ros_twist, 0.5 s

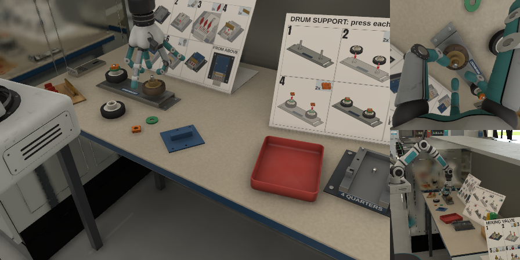R 609 65 957, 0 -1 -100, 13 99 -1, 42, tips 0 -30 133, 113 -36 129, 17 23 133, -17 23 133, -109 -35 133. Camera -155 -517 1402, 71 41 -58, 47 -88 -6

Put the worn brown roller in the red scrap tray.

twist: {linear: {x: 0.000, y: 0.001, z: -0.070}, angular: {x: 0.00, y: 0.00, z: 0.00}}
gripper: {position: 0.041}
thumb: {thumb_x: 0.000, thumb_y: 0.004, thumb_z: 0.000}
index: {index_x: 0.000, index_y: 0.000, index_z: 0.000}
middle: {middle_x: 0.000, middle_y: 0.000, middle_z: 0.000}
ring: {ring_x: 0.001, ring_y: -0.002, ring_z: 0.000}
little: {little_x: -0.003, little_y: 0.000, little_z: -0.003}
